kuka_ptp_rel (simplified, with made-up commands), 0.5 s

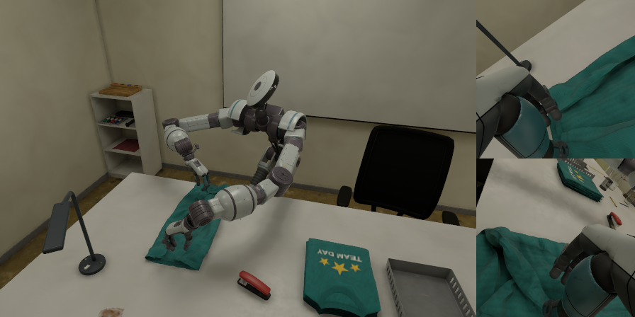R joints 104 58 -68 121 97 -65 -24, 605 -117 98, 0 0 -100, 12 99 0, 36, tips 21 30 153, 30 86 155, 5 86 154. L joints 115 20 -66 43 95 -70 -49, 1008 111 87, 0 0 -100, -42 91 0, 35, tips 21 -30 153, 30 -86 155, 6 -86 155. Torso joints 292. Base. Camera 1619 847 1051, -72 -50 -49, -58 82 1

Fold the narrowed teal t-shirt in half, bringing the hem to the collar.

R: PTP_REL {A1 4.05, A2 1.88, A3 0.87, A4 0.58, A5 -0.73, A6 -0.39, A7 8.74}
R: GRIP(42.9)
R: SET_thumb({thumb_x -0.1, thumb_y -1.2, thumb_z 0.0})
R: SET_index({index_x 0.0, index_y 1.5, index_z 0.0})
R: SET_middle({middle_x -0.8, middle_y 1.5, middle_z 0.0})
L: PTP_REL {A1 0.89, A2 6.28, A3 -0.85, A4 12.37, A5 -4.27, A6 1.91, A7 15.70}
L: GRIP(42.2)
L: SET_thumb({thumb_x -0.2, thumb_y 1.1, thumb_z 0.0})
L: SET_index({index_x 0.1, index_y -0.8, index_z 0.0})
L: SET_middle({middle_x 0.0, middle_y -1.0, middle_z 0.0})
